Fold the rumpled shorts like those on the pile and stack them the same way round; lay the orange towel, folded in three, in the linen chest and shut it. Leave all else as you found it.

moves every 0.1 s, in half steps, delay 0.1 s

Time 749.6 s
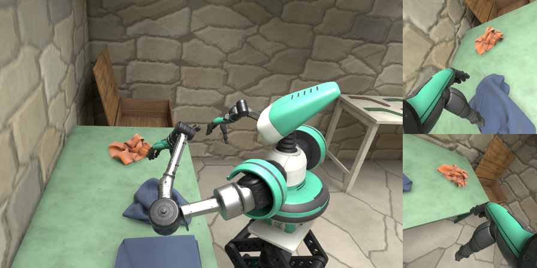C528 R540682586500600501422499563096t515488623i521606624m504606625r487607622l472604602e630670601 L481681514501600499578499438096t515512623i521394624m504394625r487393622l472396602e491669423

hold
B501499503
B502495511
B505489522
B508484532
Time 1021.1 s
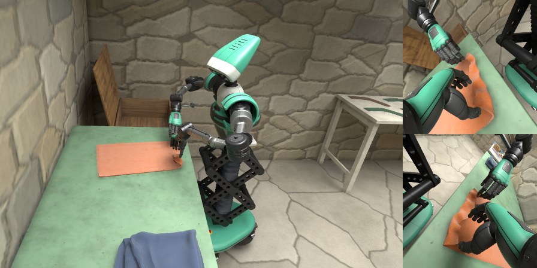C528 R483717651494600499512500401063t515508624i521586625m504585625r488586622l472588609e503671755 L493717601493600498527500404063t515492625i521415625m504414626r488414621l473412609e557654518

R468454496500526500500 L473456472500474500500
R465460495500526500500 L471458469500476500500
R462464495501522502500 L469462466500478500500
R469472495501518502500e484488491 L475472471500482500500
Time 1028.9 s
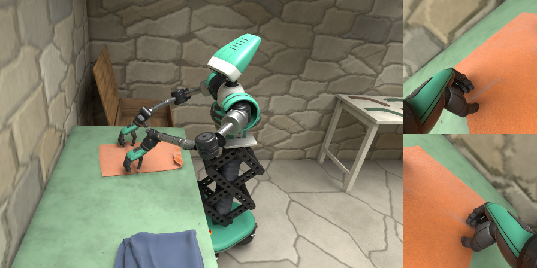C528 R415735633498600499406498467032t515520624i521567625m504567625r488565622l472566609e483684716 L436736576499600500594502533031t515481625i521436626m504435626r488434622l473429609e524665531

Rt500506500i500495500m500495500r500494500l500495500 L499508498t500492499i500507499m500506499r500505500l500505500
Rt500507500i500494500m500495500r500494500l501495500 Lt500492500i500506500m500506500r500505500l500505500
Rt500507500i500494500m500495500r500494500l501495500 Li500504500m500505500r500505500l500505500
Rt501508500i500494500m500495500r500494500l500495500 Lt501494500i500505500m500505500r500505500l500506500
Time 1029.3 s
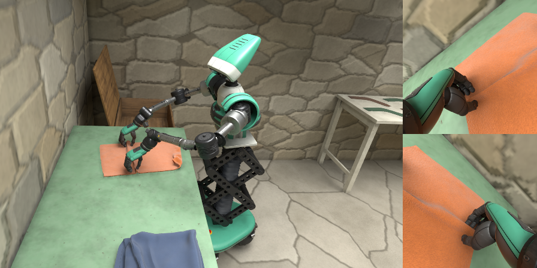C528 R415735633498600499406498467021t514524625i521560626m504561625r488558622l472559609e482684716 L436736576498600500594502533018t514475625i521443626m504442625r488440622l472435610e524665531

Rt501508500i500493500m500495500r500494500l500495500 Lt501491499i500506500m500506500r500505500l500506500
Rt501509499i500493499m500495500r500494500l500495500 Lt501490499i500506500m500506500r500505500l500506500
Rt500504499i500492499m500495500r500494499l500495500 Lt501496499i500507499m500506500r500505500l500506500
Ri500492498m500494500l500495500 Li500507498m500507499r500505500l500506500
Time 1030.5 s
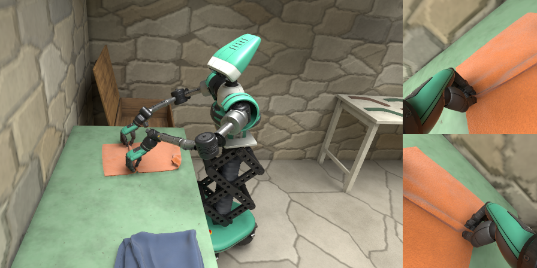C528 R415735633498600499406498467001t517532624i521548625m503549624r488547621l472549609e483684716 L436736576498600500594502533000t515466625i521452625m502453624r488453622l472451610e524665531

Rm502489495 Lm503510495
Rt504541480 Lt505458479
Rm503489495 L500510497
R498510501t504541479i497478488m503488494
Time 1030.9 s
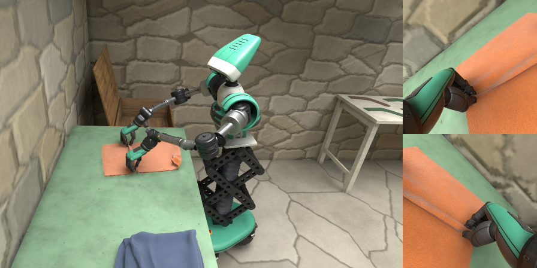C528 R415735633498600499406498467001t517533624i522549625m502549625r488547621l472549609e483684716 L436736576498600500594502533000t515466625i521452625m502453625r488453622l472451610e524665531

Lm503511494
R500508500t503541479 L499508498
Ri497477488
L499510498
hold
L500508497
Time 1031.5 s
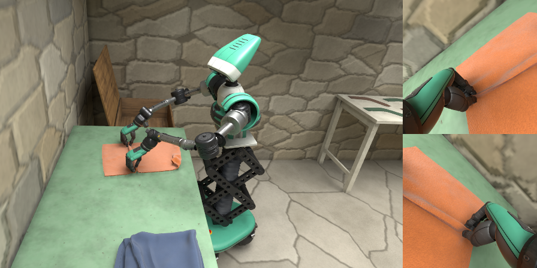C528 R415735634498600499406497467001t517533624i521549625m506549625r488547621l472549609e483684716 L436736576498600499594502533000t515466625i521451625m503453625r488453622l472451610e524665531

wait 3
R500502500 L499500498
R500492500 L499490498
R498478501 L499476498
R498466501 L500464500
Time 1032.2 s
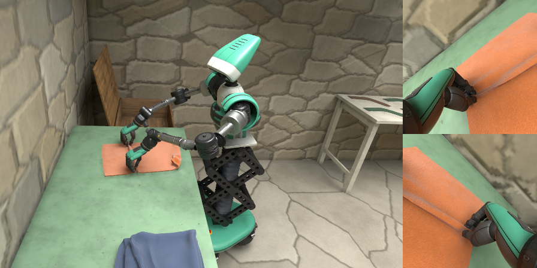C528 R415734633498600499406498467001t517533624i521549625m506549625r488547621l472549609e482684716 L436735576499600499594502533000t515465625i522451625m503453625r488453622l472451610e524665531

R500460500 L503458500
R502460499 L502458499
R500460500 L500458500
R500464500 L500462500
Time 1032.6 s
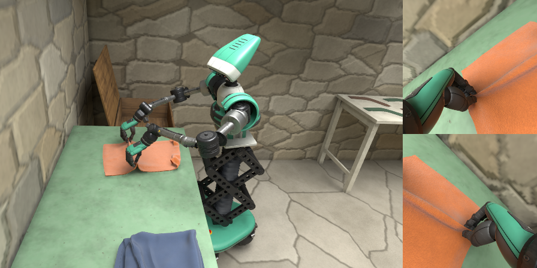C528 R415726633498600499406498467001t517533624i521549625m506549625r488547621l472549609e481681716 L436726575498600499594502533000t515465625i522451625m503453625r488453622l472451610e525662530

R500470500 L500468500
R500478500 L500476500
R500488500
R500496500 L500496500
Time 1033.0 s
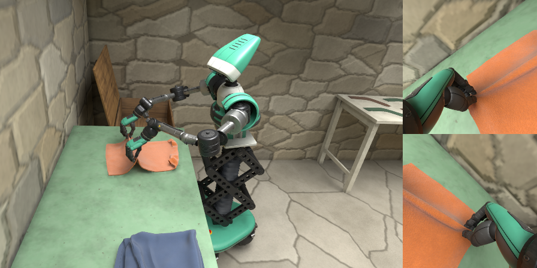C528 R415720634498600499406498467001t517533624i521549625m506549625r488547621l472549609e480679717 L436720575498600499594502533000t515465625i522451625m503453625r488453622l472451610e526660529

hold
hold
R501486502 L501486502
R502470503 L501472502
R503454505 L502454503e501476494
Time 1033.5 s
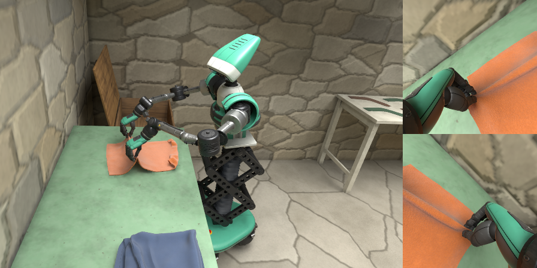C528 R415718634498600499406498467001t517533624i521549625m506549625r488547621l472549609e480679717 L436718576499600499594502533000t515465625i522451625m503453625r488453622l472451610e526659529

R505442507500502500500e491476509 L503442505501500502500
R506436508e491472509 L503436505
R506434508e493472507 L505436507500502500500
R507438510500500500500 L503436508
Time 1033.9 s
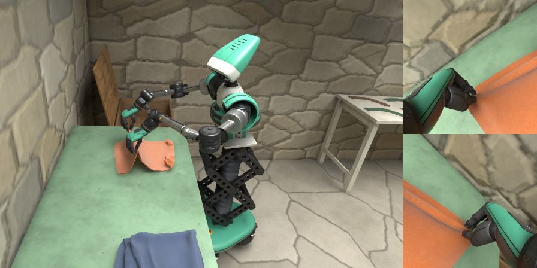C528 R416707635498600499405497468001t517533624i521549625m506549625r488547621l472549609e479674718 L436707576497600500594502533000t515465625i522451625m503453625r488453622l472451610e526654528

R507438510 L503436508
R505436511500502500500 L502438510498500501500
R506438513 L502438510
R508436511498502501500 L505436511500502503500
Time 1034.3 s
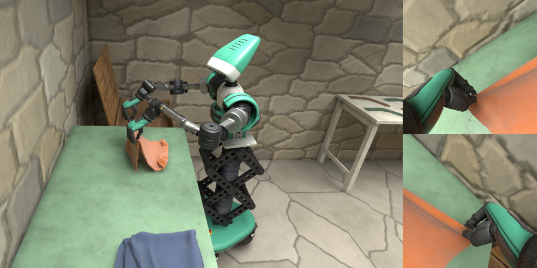C528 R417693637497600499405497469001t517533624i521549625m506549625r488547621l472549609e477669719 L437693578497600499595503532000t516465625i522451625m503453625r488453622l472451610e525650529

R509438513500502503500 L505436511500504503500
R509436513500502503500 L505438511
R509438516500504503500e496470508 L504438512500504503500
R509438516500504503500 L504438512
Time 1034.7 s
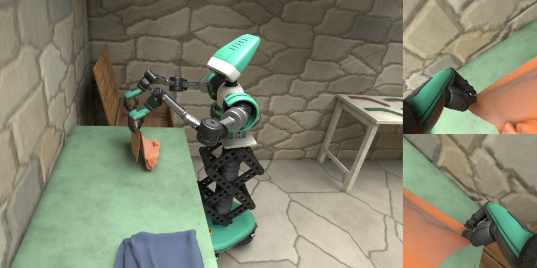C528 R419680640496600498405495470001t517533624i521549625m506549625r488547621l472549609e476665720 L438679581495600499595505530000t516465625i522451625m503453625r488453622l472451610e524646529

R511440516500502503500 L505438514500502503500e493474507
R513440518500502503500 L504438517500504503500e492468510
R512440521500504503500 L505440518500504503500
R512438521500504503500 L505442518500504503500
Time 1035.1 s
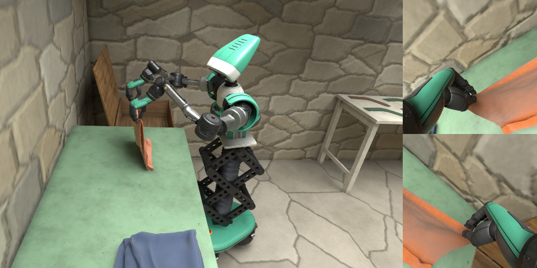C528 R421666643493600498404493472001t517533624i521549625m506549625r488547621l472549609e476658722 L438666584493600499596507528000t516465625i522451625m503453625r488453622l472451610e523641531

R512442524500504503500 L505444521498504504500
R511444529500504503500 L504444527
R511448534500504503500 L506444530500502503500
R511450541500502503500 L506450537500504503500
